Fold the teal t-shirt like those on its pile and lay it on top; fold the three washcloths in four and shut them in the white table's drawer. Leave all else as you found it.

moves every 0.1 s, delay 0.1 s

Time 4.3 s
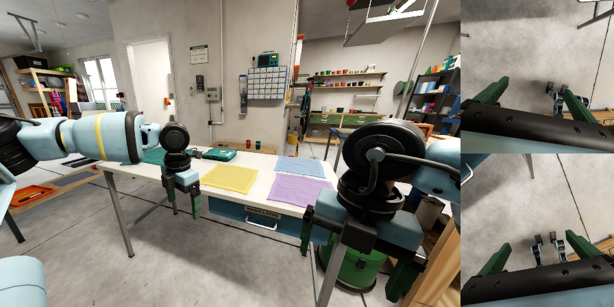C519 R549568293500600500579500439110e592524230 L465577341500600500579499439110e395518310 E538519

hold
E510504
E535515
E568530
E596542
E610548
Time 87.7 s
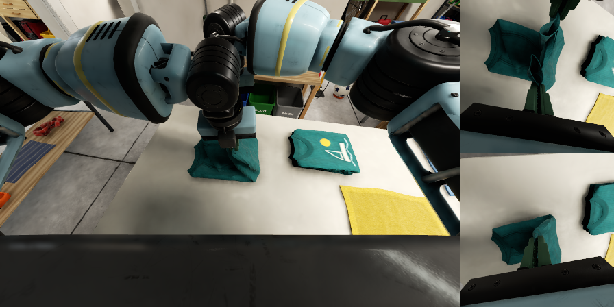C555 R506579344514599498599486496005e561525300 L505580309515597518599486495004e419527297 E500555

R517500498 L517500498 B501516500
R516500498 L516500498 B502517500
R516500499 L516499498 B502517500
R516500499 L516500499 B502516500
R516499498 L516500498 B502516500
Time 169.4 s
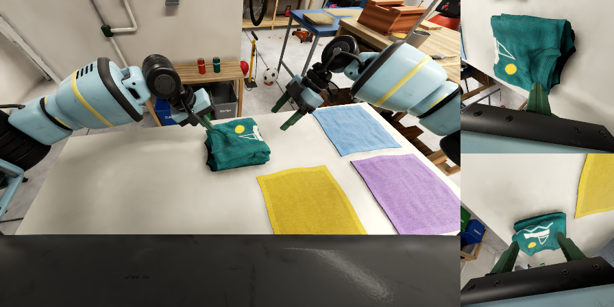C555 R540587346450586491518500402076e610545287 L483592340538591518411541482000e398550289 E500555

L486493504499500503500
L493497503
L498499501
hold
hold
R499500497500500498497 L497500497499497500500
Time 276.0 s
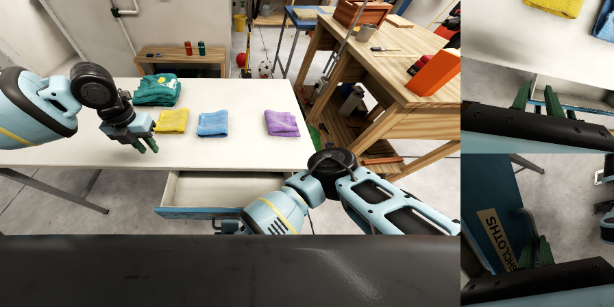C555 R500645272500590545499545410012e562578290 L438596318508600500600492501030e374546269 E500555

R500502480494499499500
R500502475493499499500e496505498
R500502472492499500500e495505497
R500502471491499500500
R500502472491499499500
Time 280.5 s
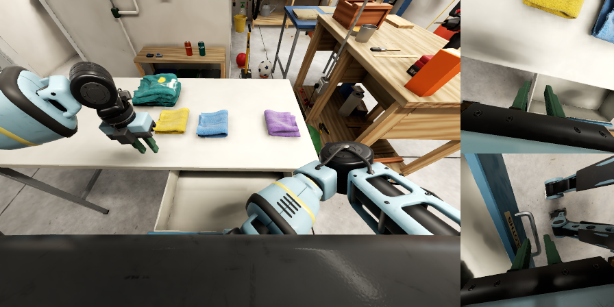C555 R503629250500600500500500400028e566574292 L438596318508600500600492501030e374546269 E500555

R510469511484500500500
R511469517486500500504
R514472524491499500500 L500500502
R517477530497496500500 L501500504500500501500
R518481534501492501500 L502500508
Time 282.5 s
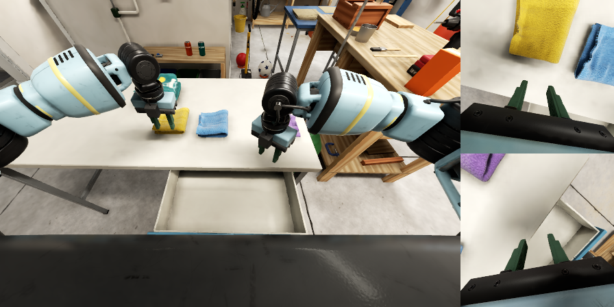C555 R532601320508600496576491436042e599546293 L444597346493600504600507501039e394545287 E500555

R510500539502484498500 L504501520501501503500
R510500538502484497503 L504500520501501503503
R510499539501484497500 L504500521501500504500
R509499539501484497500 L504500521501500504500
R509500538501484496500 L505501521501500503500
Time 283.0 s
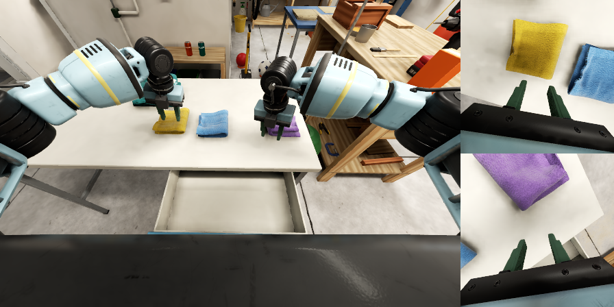C555 R537601342513599501591488461045e593544296 L446597357486599506599514501042e404544293 E500555

R508500538501484496500 L504502520502500503500
R508499538500484496500 L504503520502500504500
R509499538500484496500 L504503521501500504504
R508500538500484496500 L505506522501501503500
R507502535500485496500 L504510520501501503500
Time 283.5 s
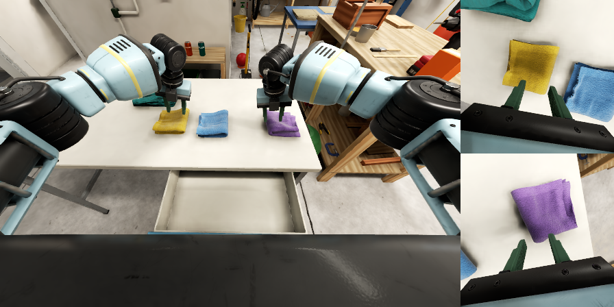C555 R542601363519598506598481490045e581542299 L448599368480598507598520501046e418543297 E500555

R504509522501491497500 L502516511501500502500
R501515508 L501518504
R500511500 L500512500
hold
R500500500500500500500 L500500500
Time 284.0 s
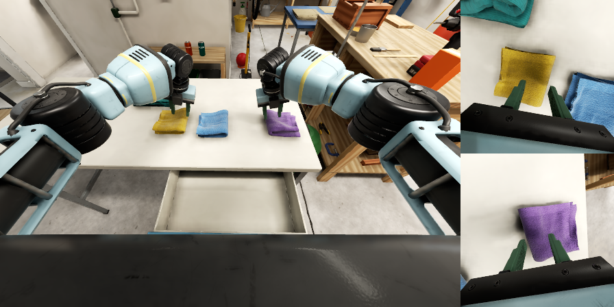C555 R544605370522597509598478500045e572544300 L449606372478597508598522500046e427547299 E500555

hold
hold
L500507500
L500515500
L500518500
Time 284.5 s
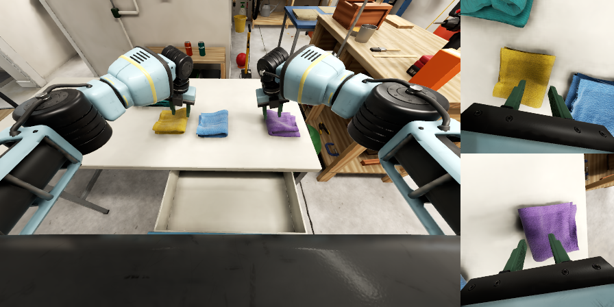C555 R544605371522597509598478500045e572544300 L449608373478597508598522501046e427547299 E500555

L500516500
L500510500
hold
L500500500
L500500500
L500501500
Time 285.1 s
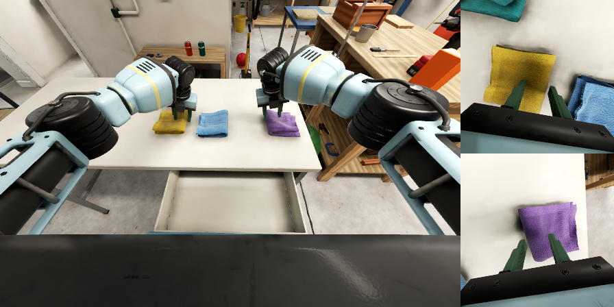C555 R544605371522597509598478500045e572544300 L449614373478597508598522500046e428551298 E500555

L500505500
L500510500
L500510500
L500507500
hold
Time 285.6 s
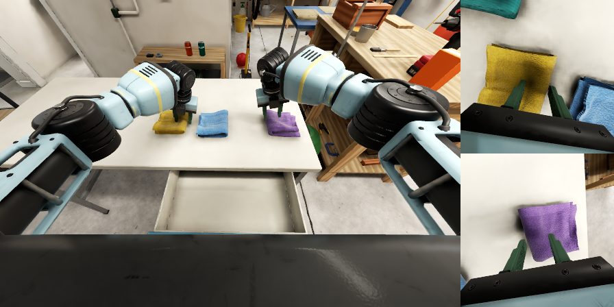C555 R544605371522597509598478500045e572544300 L449617373478597508598522500046e429552298 E500555

hold
hold
L500502500
hold
L500502500
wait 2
L498502500500500502493
L497502500500500504487
L497502500500500505500
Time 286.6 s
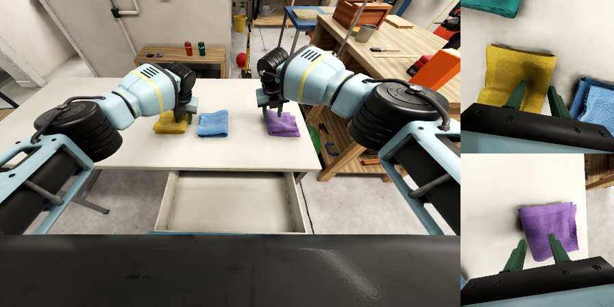C555 R544605371522597509598478500045e572544300 L449618373477597509597523501040e430553298 E500555

L497502500500500505490
L496502500500500506490
L497502500500500507494
L496502501500500510500
L497502500500500510490
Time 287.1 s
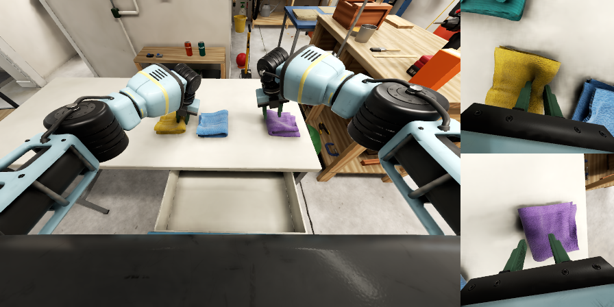C555 R544605371522597509598478500045e572544300 L448617373466594509594534500020e434553299 E500555

L497502500500500507500
L497504500500500503493
hold
L499505500499499500494
L499505500499499500494
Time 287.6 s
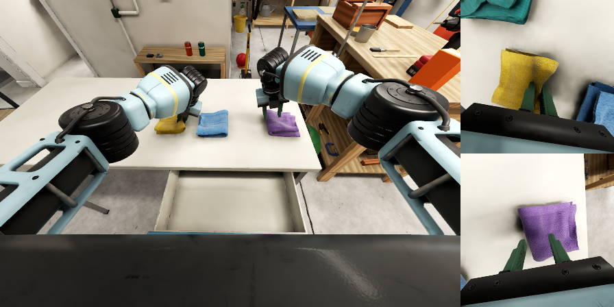C555 R543605371522597509598478500045e572544301 L447617373456589509590544500012e439553299 E500555

L499505500500500500495
hold
hold
hold
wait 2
L497497499e492494501
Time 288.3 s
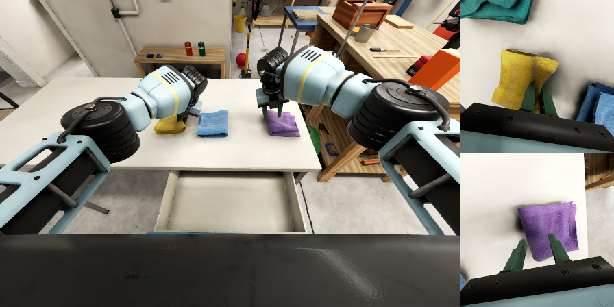C555 R544605371522597509598478500045e572544301 L446617373456589509590544501011e440553299 E500555

L494489498e485490503
L491479497500500501500e481486503
L491469495500500502500
L492464493
L494465491499500501500
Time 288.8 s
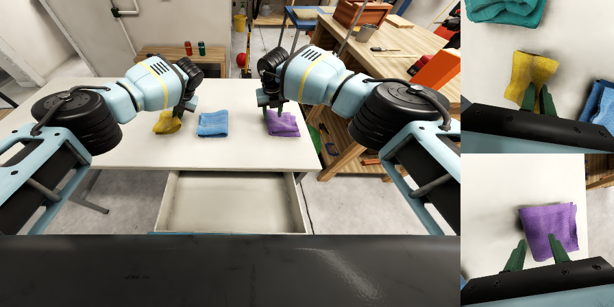C555 R544605371522597509598478500045e572544300 L444608371455589509589545500011e432547299 E500555

L495467489
L496469485500500501500
L498474478500500502500
L500481473
L504488470499499502500e482488495
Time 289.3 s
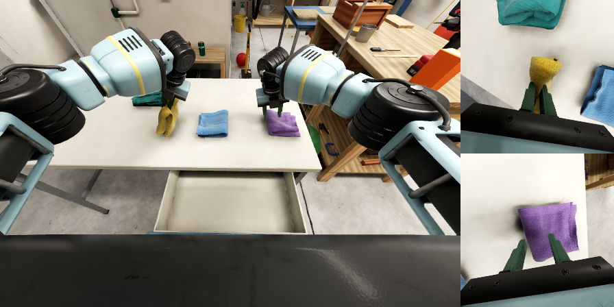C555 R544605371522597509598478500045e572544300 L441591364454588509589546500011e419538298 E500555

L508493467e485483495
L511496466e488481495
L511497466499499501500e493479496
L512497467e496478496
L513499466499500501500e501476497
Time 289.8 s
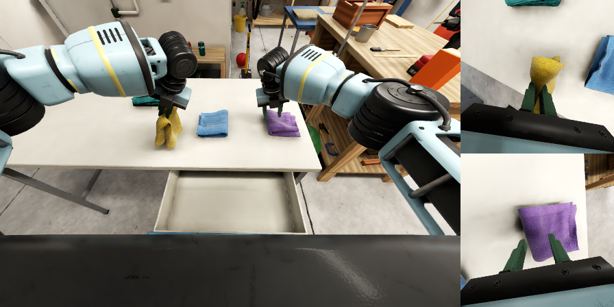C555 R544605371522597509598478500045e572544300 L446586346452587509588548501011e410529295 E500555

L513499466499500502500e504475497
L512499467e504480498
Re499499500 L512500467498499501500e506482497
L511501467e507484498
L512502466499499501500
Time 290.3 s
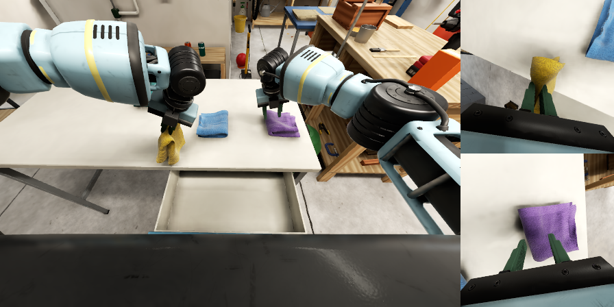C555 R544605371522597509598478500045e571544300 L452586328450587507587550500011e411518293 E500555

L511501466499499502500
L511502467
L512504467e512492501
L511506467499500502500e516485500
L511507468e517490501
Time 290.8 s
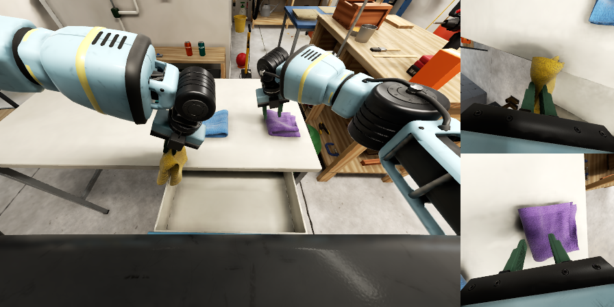C555 R544605371522597509598478500045e572544300 L459587309449586506586551500011e415514293 E500555

L509513471499499502500
L507518475500499502500
L505519483500500502500
L503516491
L501509496
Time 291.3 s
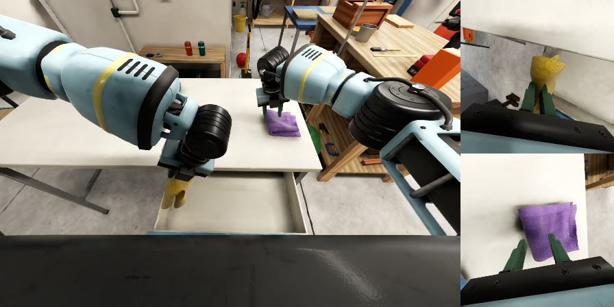C555 R544604370522597509598478500045e572544300 L463593295446584505584554501011e423514295 E500555

hold
L500500500500500501500
hold
hold
hold
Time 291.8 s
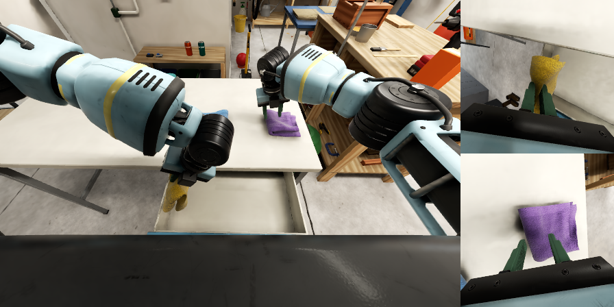C555 R544605370522597509598478500045e572544300 L464596293446584505584554501011e424515295 E500555

hold
hold
hold
hold
hold
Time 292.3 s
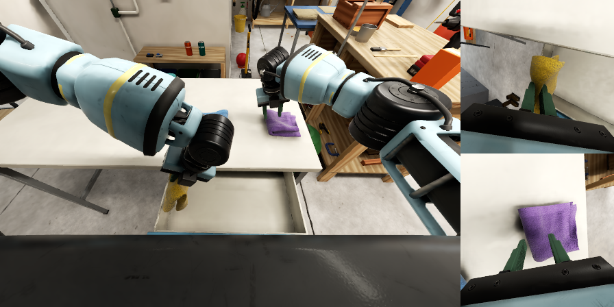C555 R544605370522597509598478500045e572544300 L464596293446584505584554500011e424515295 E500555

hold
hold
hold
hold
hold
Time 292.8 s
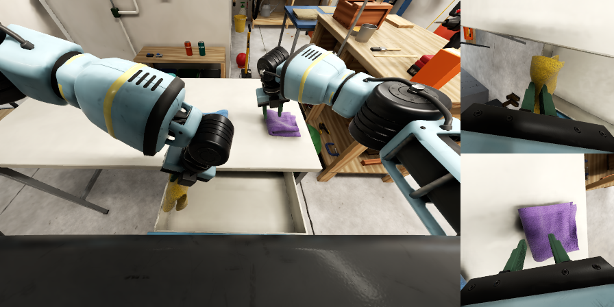C555 R544605370522597509598478500045e572544300 L464596293446584505584554501011e424515295 E500555

hold
hold
hold
L499504500500500502500
L499509500
L498513501500500503500
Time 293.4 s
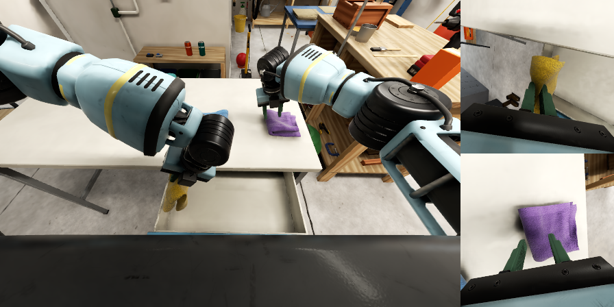C555 R544605370522597509598478500045e572544300 L464597293445583505584555501011e424516296 E500555

L497516501500500504500
L496518500500500504500
L496518500500500503500
L495518500500500503500
L494518501500500504500
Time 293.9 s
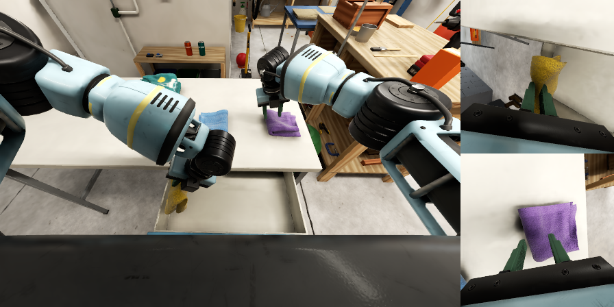C555 R544605370522597509598478500045e572544300 L462606294441580505580559501011e427522298 E500555

L493517501500500504500
L492516501500500504500e504509502
L491516501499500504500e505509501
L492516502499499504500e502510502
L494518502e503512502
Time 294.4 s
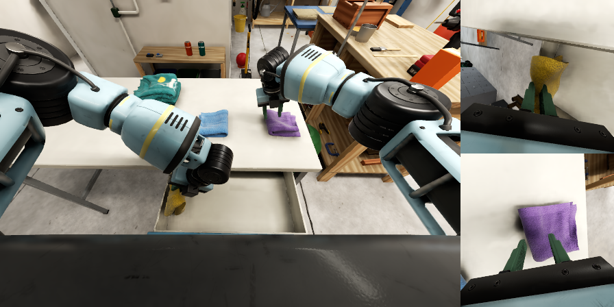C555 R544605371522597509598478500045e572544300 L458616294435576504576565500011e430529299 E500555

L496518501500500503500e505513502
L502515503500500503500e510512501
L506517502500500503500e513514501
L510515502e514513501
L512514502499500501500e513512501
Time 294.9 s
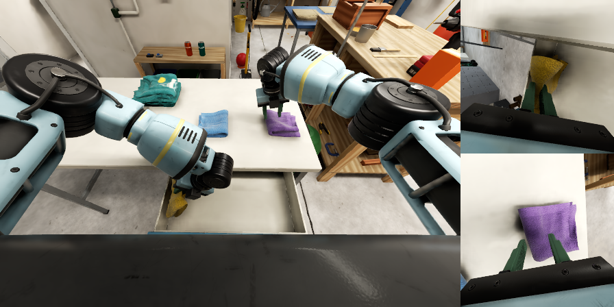C555 R544605371522597509598478500045e572544300 L457625296432573503573568501011e434536300 E500555

L514512502499499500500
L516510502499499499500
L516510502
L515511503500500498500
L515513503500500497500
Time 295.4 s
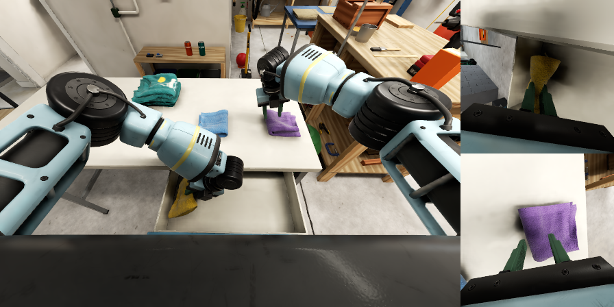C555 R544605370522597509598478500045e572544300 L465631296433574501574567500011e441542300 E500555

L514514502500500497500
L513515501500500496500
L513516501500500495500
L511517501500500493500
L510517500500501492500
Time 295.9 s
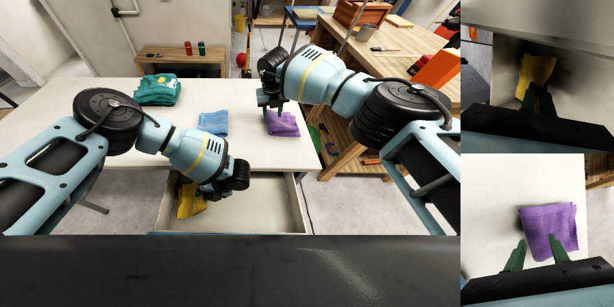C555 R544605370522597509598478500045e572544300 L473639297438578501578562501011e445548299 E500555

L508514500500500493500e498504499
L506510500500500495500
L503505500500500497500
L500503500500500498500
hold
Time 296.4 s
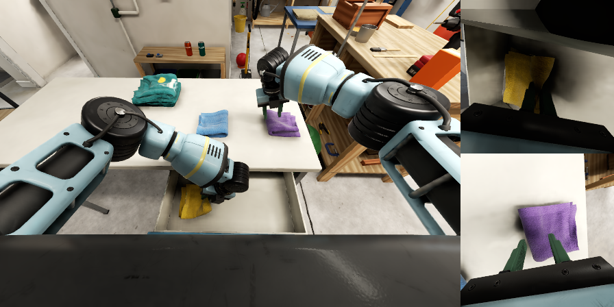C555 R544605371522597509598478500045e572544300 L477646298446584501584554500010e445552299 E500555

L500500500
L500500500500500499500
L497502500500500497500
L494503500500500495500
L493504500500500495500
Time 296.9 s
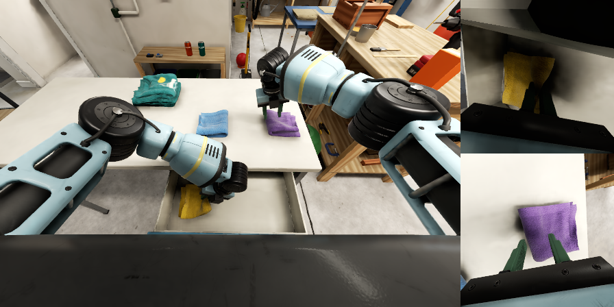C555 R543605371522597509598478500045e572544300 L476646298448585501585552500010e443552299 E500555

L494504500500500496510
L498502500500500495508
L500499500500500494518
L503499500500500493500
L504499500500500491528
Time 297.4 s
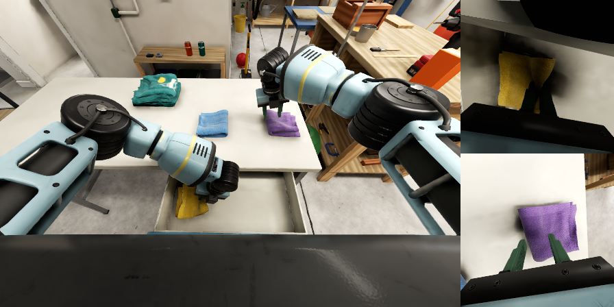C555 R544605371522597509598478500045e572544300 L474647298455590501590545500010e436551299 E500555

L505499500500500490500
L505499500500500491524
L505500500500500492500
L506500500500500493504
L505500501500500495500
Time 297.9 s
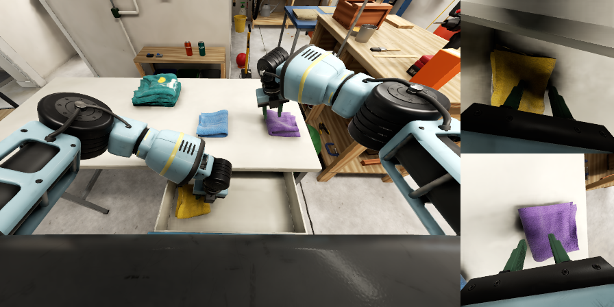C555 R544605371522597509598478500045e572544300 L477647298470596501596530500048e429550299 E500555

L503499500500500496500
L502491499500500496500e494490501
L501481498499500496500
L500470497499500495500
L499462497499500494500
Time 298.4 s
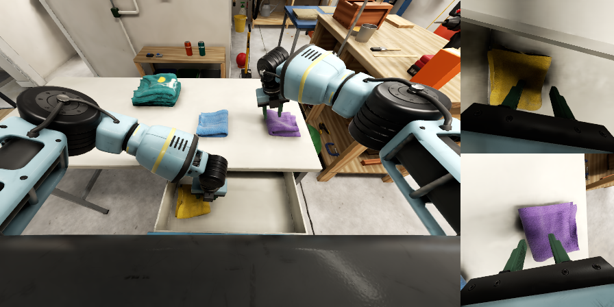C555 R544605370522597509598478500045e572544300 L478642297479598501598521500052e425546298 E500555

L494459497499500494500
L489460497499500494500e469474491
L484462497500500494500e467473488
L480464497500500495497
L476468497499500494500
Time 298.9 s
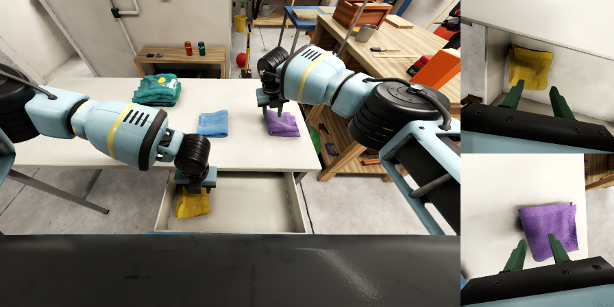C555 R544605371522597509598478500045e572544300 L474621296490600500600510500052e409532294 E500555

L472470499499500493500
L468474499500500492500
L467477499500500492497
L465480499500500492500e454496459
L464482500500500492500e458500456
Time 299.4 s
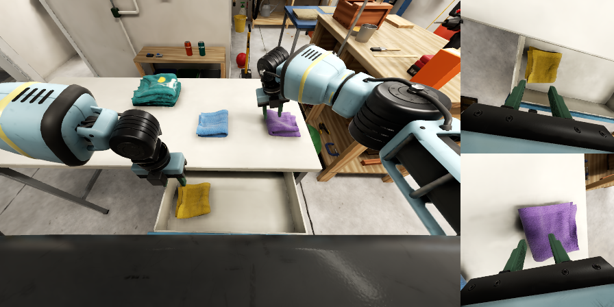C555 R544605370522597509598478500045e572544300 L458605295504600500600496500046e384526278 E500555

L463485501499500492500e462506454
Re499499501 L461487501499500493495e466508452
L460491500500500493500e471511451
L462493500500500493500
L469495501500500494500
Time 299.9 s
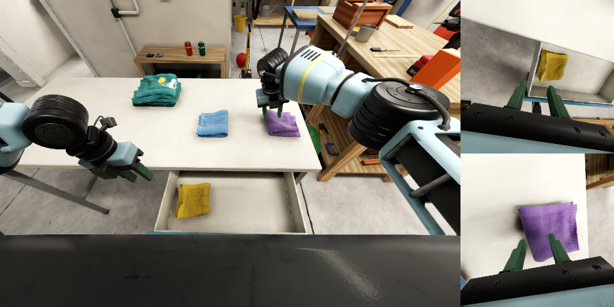C555 R544605370522597509598478500045e572544300 L437597295519598500598481500041e363529252 E500555

L477498501500500496500
L488500500500500498500
hold
hold
hold
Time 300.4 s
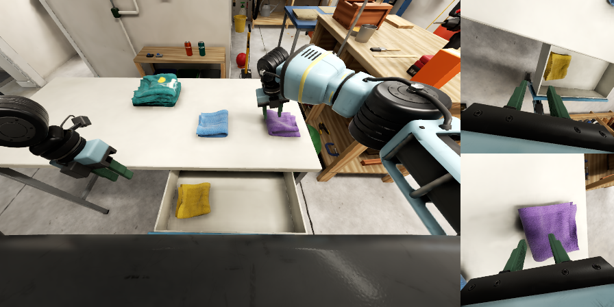C555 R544605371522597509598478500045e572544300 L426596295526596500596474500041e358533240 E500555

hold
R498507500500500498494
R497515500500500496500
R498518500
R500516500500500499504
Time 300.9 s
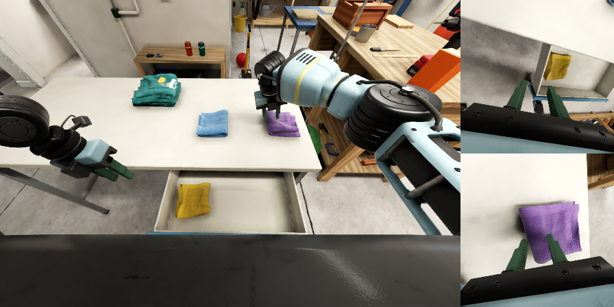C555 R543608371525596509597475500039e569545300 L426596295526597500597474500041e358533240 E500555

R502513499500500501500
R504509500500500502500
hold
hold
hold
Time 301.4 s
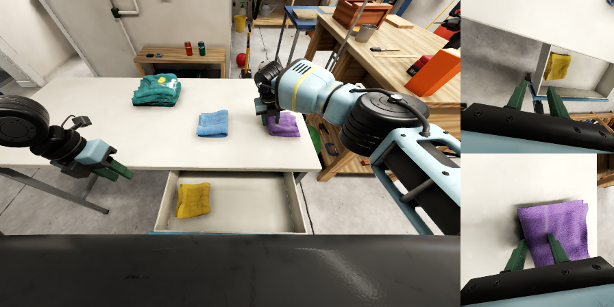C555 R544614371524597509597476500043e569548300 L426596295526597500597474500041e358533240 E500555

hold
R502503500500500501503
R504506500500500502500
R503507499
R501506500
hold
